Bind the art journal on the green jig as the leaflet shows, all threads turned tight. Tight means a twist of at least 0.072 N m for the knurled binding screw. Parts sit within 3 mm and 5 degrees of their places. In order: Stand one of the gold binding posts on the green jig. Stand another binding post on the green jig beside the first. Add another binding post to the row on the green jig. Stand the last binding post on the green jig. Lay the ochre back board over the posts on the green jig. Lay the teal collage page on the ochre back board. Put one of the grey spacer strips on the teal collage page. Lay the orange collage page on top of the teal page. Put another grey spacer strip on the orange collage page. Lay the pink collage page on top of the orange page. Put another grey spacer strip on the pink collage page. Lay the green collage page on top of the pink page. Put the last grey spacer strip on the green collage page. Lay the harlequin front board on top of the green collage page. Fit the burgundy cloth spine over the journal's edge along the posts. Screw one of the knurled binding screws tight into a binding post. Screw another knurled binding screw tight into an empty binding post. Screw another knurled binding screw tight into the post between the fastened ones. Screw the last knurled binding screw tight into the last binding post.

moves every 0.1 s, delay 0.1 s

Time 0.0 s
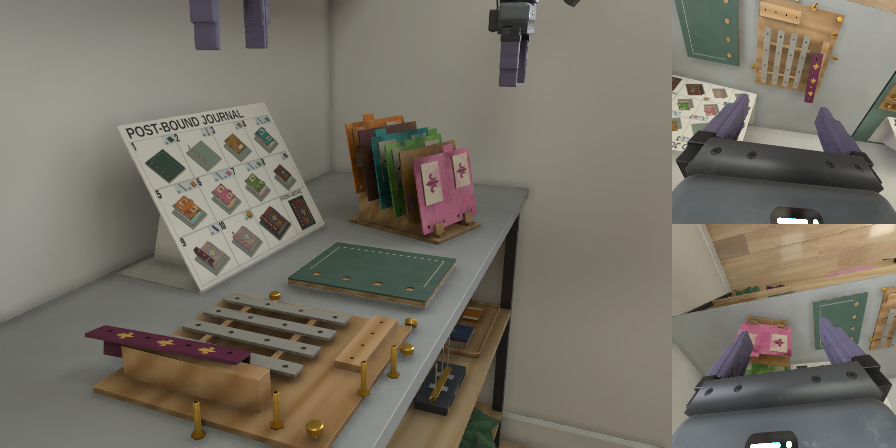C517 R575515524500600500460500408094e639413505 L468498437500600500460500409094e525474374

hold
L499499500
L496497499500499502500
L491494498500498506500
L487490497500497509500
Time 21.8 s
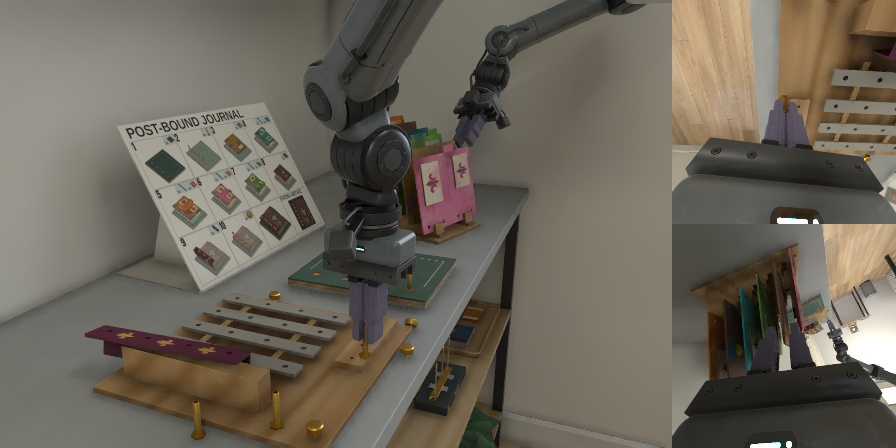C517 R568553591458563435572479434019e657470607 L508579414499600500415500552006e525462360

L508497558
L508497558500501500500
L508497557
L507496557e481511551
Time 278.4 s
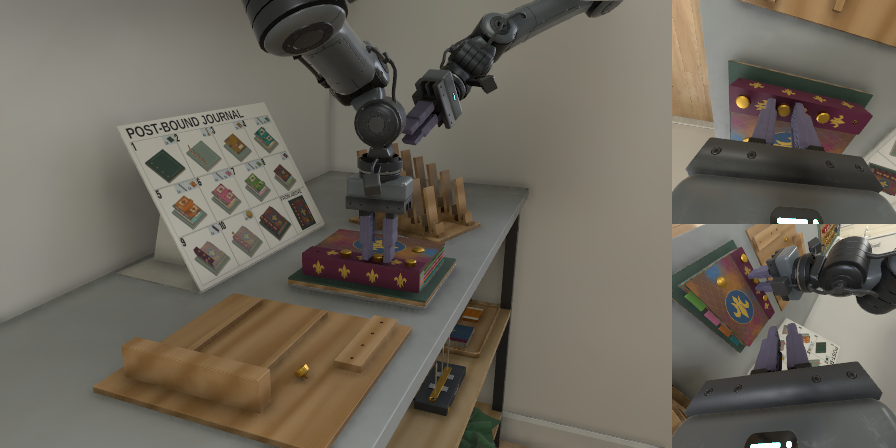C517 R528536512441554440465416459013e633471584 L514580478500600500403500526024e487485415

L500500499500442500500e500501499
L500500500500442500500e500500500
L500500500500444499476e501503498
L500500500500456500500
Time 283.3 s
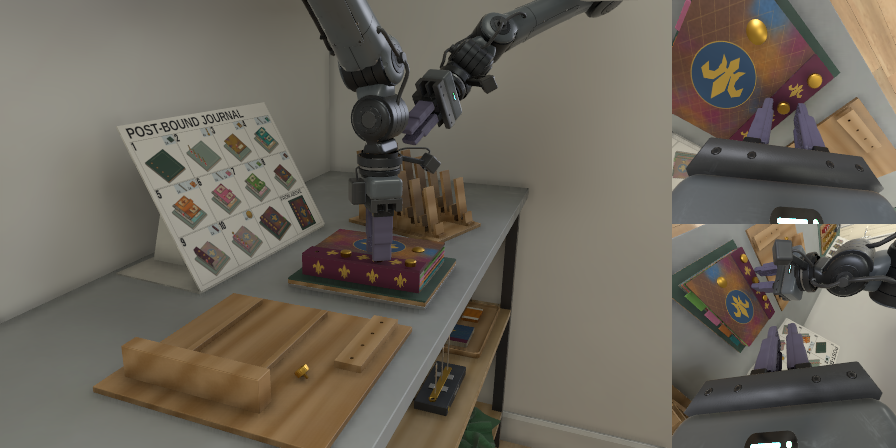C517 R528536512441554440465416459013e633471584 L514577477501600500520499402031e483457432

L485480471493468492500
L482481466490461491500
L481485462488458491500
L481490462486458492500
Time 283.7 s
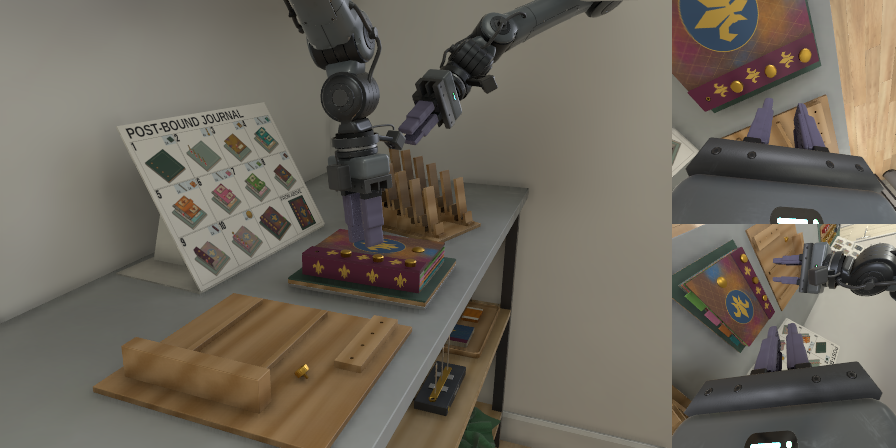C517 R528536512441554440465416459013e633471584 L508568465513599493561486422031e477453417

L481493462484458493500
L481495462482458494500
L480496462480459494500
L480497462478460495500
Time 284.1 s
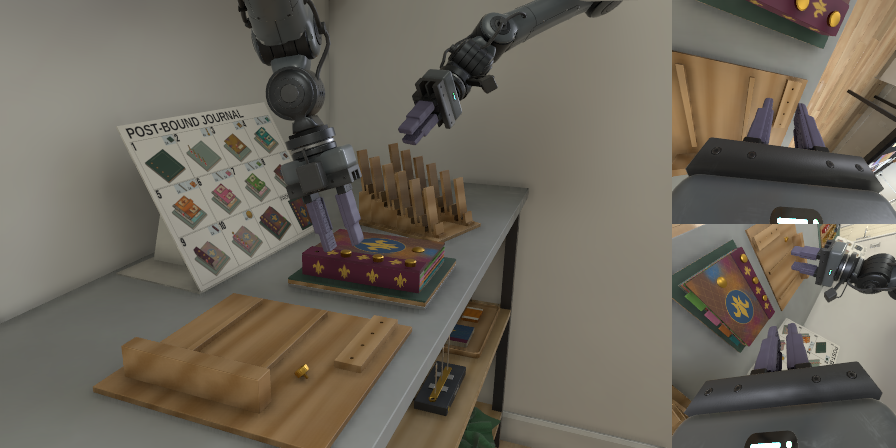C517 R528536512441554440465416459013e633471584 L500565448532594485592466481031e474454400

L480498462476461497500
L480501462474463498500
L480504462473464498500e501505503
L482507464472466499500e501505513
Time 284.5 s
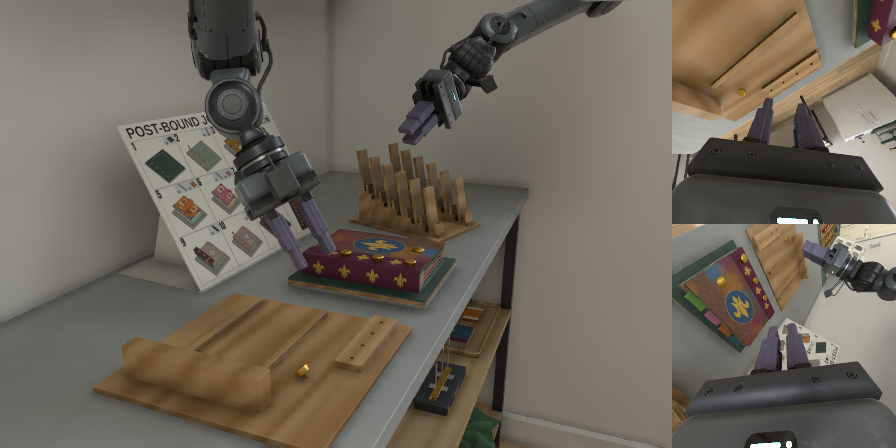C517 R528536512441554440465416459013e633471584 L491564431549584477580466549031e474458393

L482509467473470500500e502508519
L485509473478477500500e503513519
L490506481484484500500e504511514
L495504490491491500500e502507511
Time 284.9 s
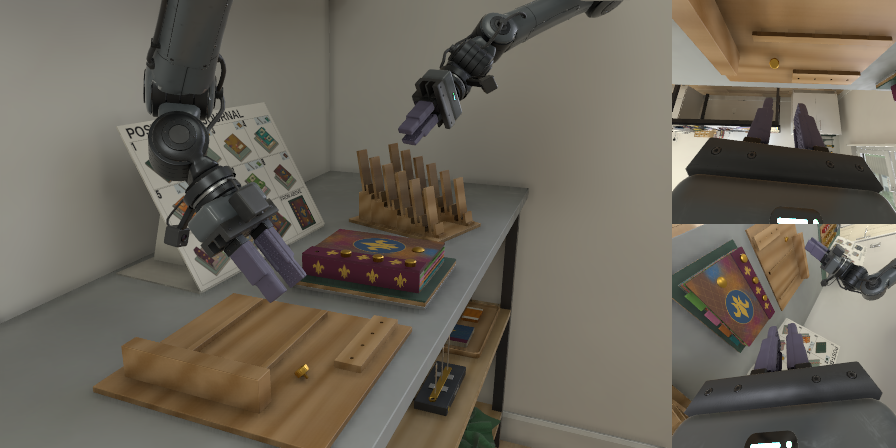C517 R528536512441554440465416459013e633471584 L483567416563573472547493588031e475462400

hold
hold
L500500500
hold
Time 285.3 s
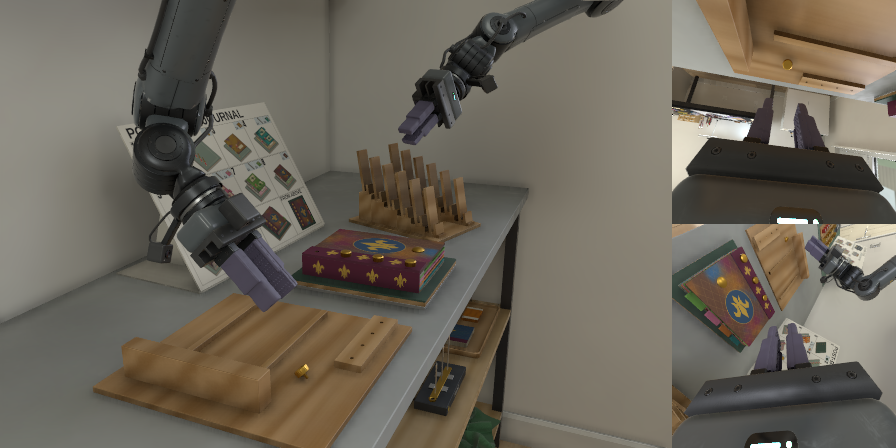C517 R528536512441554440465416459013e633471584 L482568414565570472540500592031e476463403

hold
L502510499
L505521497
L509532495
L509538495
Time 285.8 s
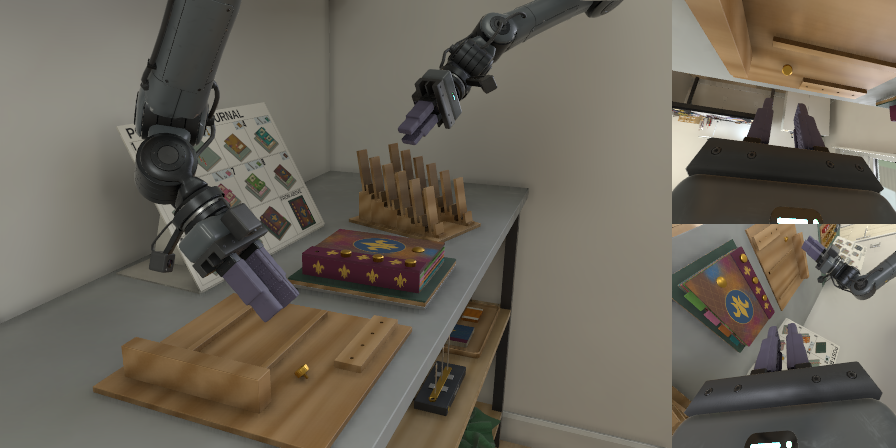C517 R528536512441554440465416459013e633471584 L483573413565570472540500592031e477467404

L509534496
L507526497
L505517496
L506510497
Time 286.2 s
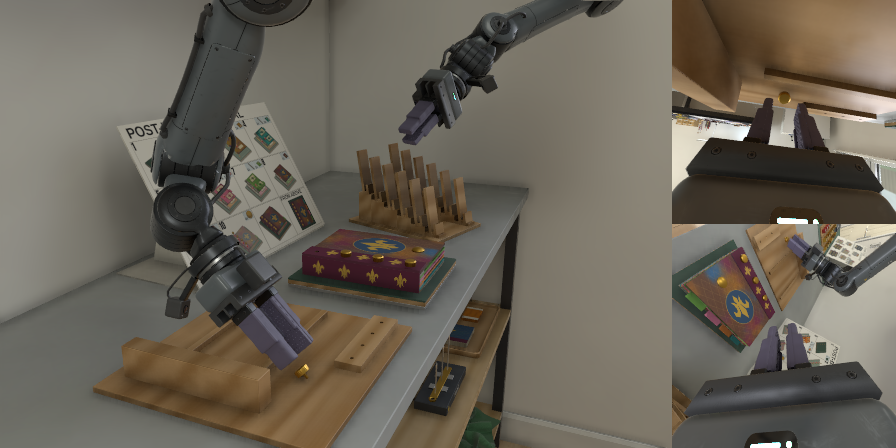C517 R528536512441554440465416459013e633471584 L487587411565570472540500592031e482478408

L504505498
hold
hold
L500500500499500500479
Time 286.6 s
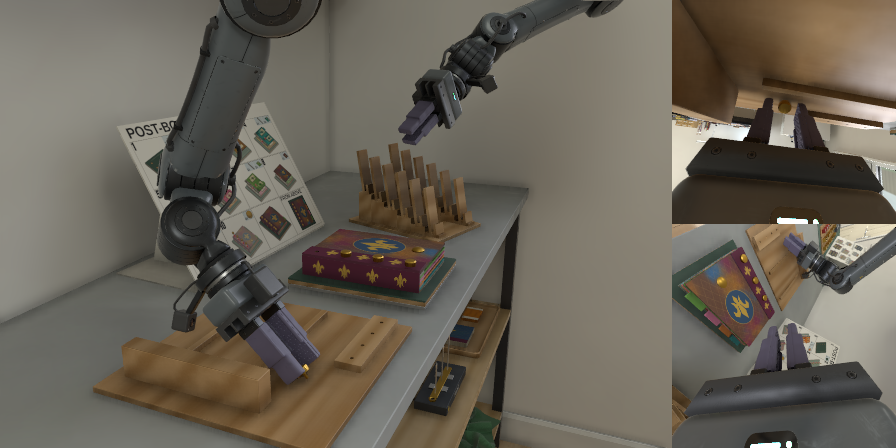C517 R528536512441554440465416459013e633471584 L488590410565570472540500592031e482480407

L500500500
L500500501500500500500
hold
hold
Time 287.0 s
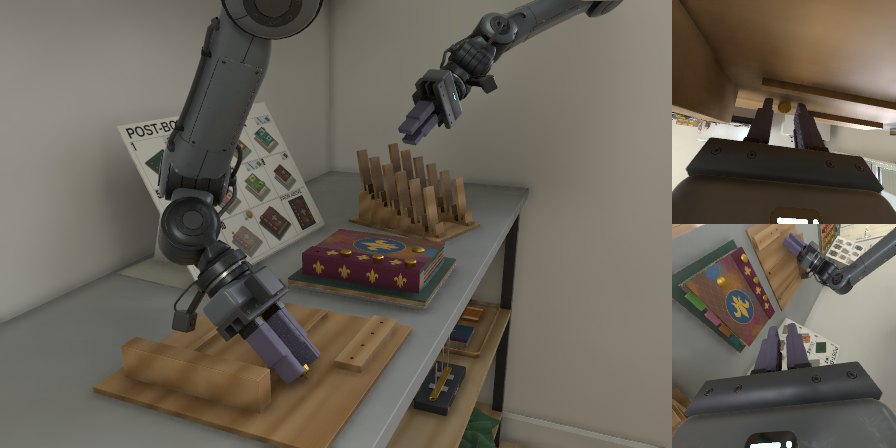C517 R528536512441554440465416459013e633471584 L488590411565570471540500592031e483480408

hold
hold
hold
L499496500
L497492502
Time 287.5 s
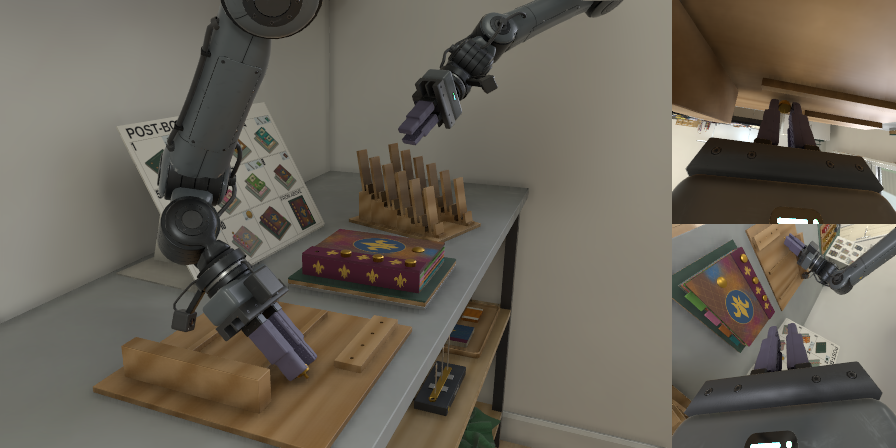C517 R528536512441554440465416459013e633471584 L488590411565570471540500592017e483480407

L496488507498497503500
L497485514495492506500
L497485525491485511500
L499487535487478516500
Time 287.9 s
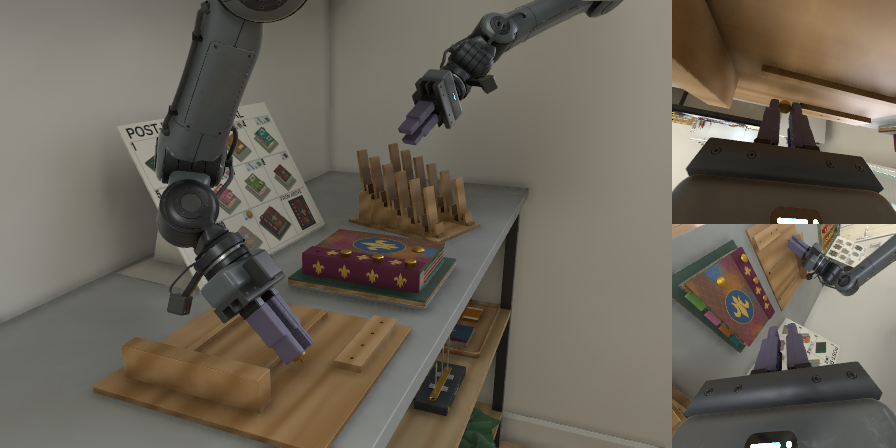C517 R528536512441554440465416459013e633471584 L487585414563572472535505594017e480476405

L501489542485472519500
L502491545484468521500
L502491547485465521500e497493500
L503491548487464520500e497491506
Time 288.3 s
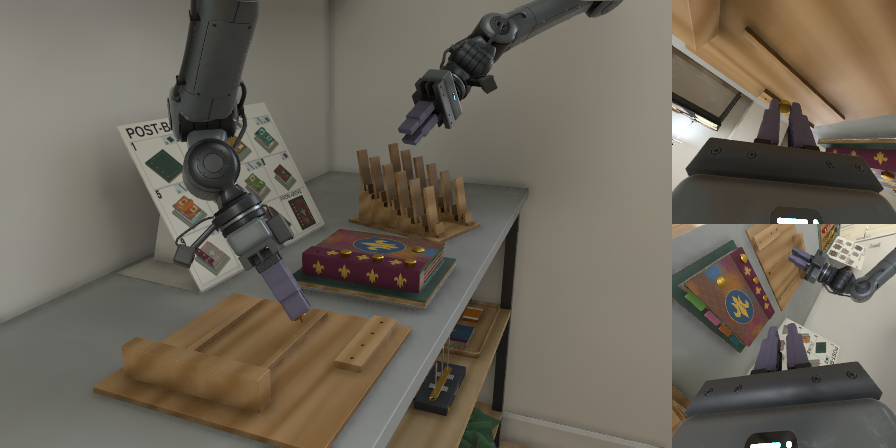C517 R528536512441554440465416459013e633471584 L487580432551583478490531595017e478472400

L503491548489463520500e499495509
L503491548490462519500
L503491548492461518500
L502490548494460517500e502499519
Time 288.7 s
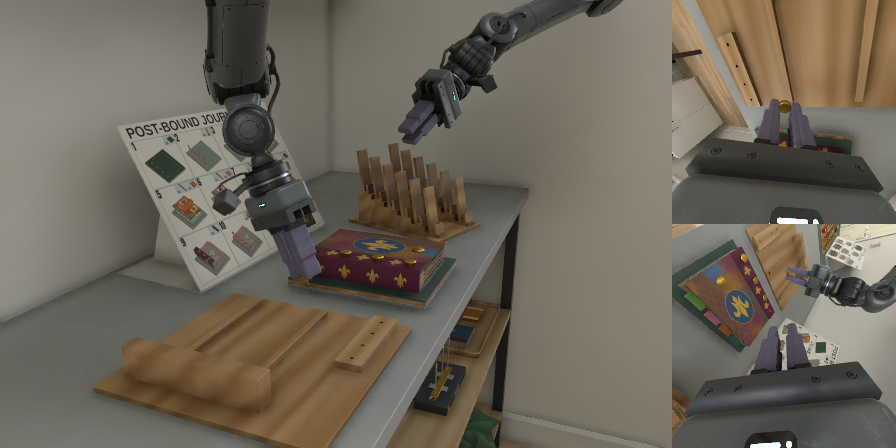C517 R528536512441554440465416459013e633471584 L488576453534593486433534565017e478470404

L502490547496460516500e502495523
L501490547498460516500e505500524
L502492545499461514500e508505524
L502495541501463512500e509506525
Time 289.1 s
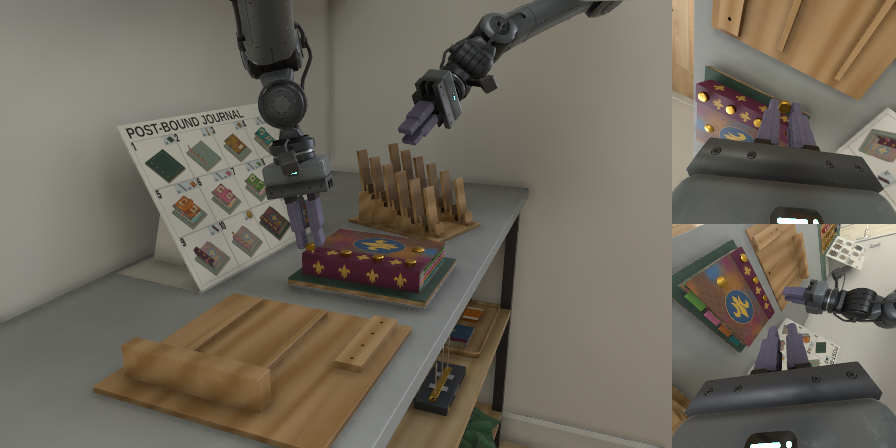C517 R528536512441554440465416459013e633471584 L488571477513599495401513503017e480470416

L501499532502471510500
L501504522502481507500
L501507512501490503500
L500507504500496501500
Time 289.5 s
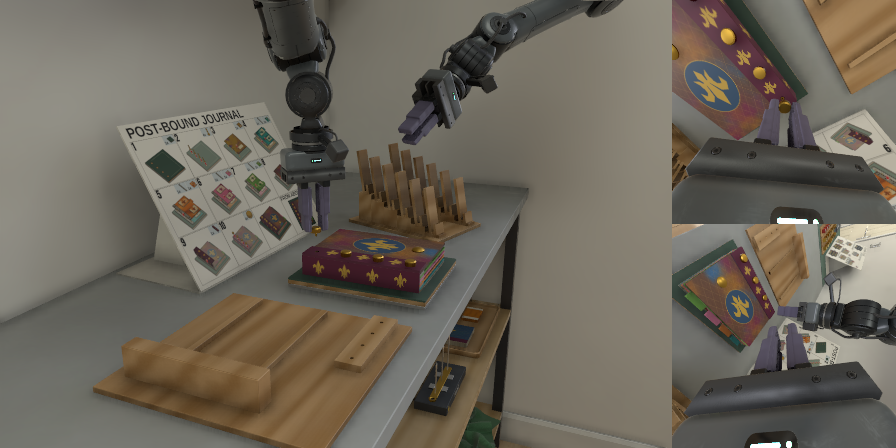C517 R528536512441554440465416459013e633471584 L489572490501600500406501466017e484473424

hold
L500502500
hold
hold
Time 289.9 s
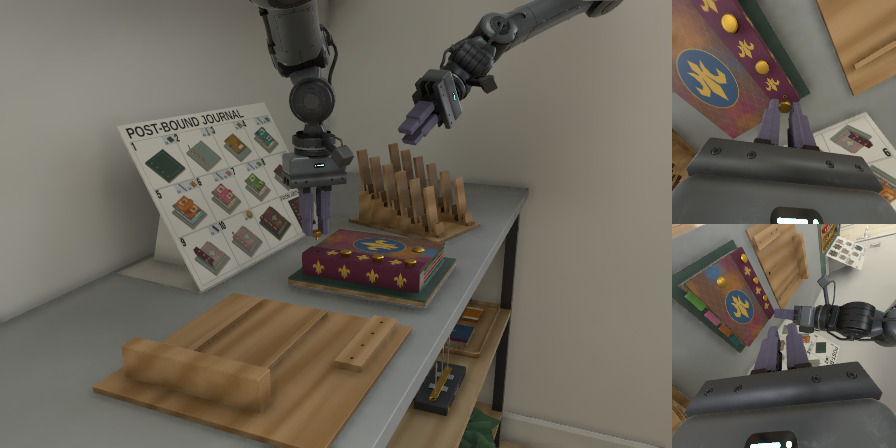C517 R528536512441554440465416459013e633471584 L489573490500600500407500464017e484474424

hold
L500505500
L500510499500500501500
L501510499
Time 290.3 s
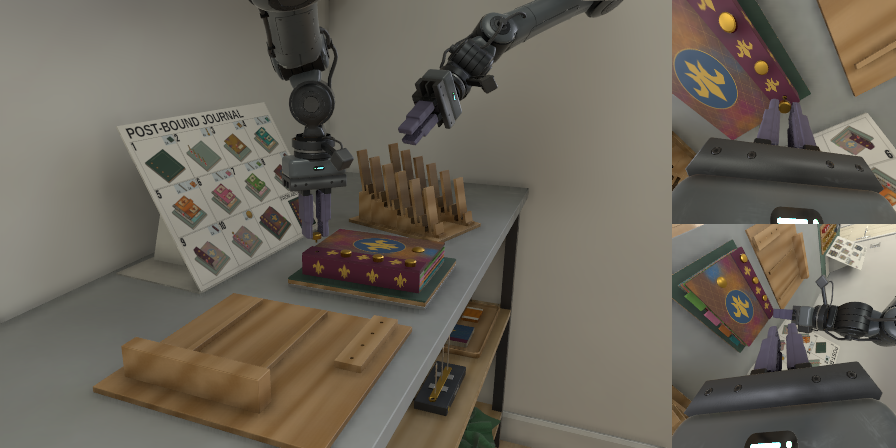C517 R528536512441554440465416459013e633471584 L489575490500600500407500464017e485474424

L500508500
L498506500
L499504500
L500503500
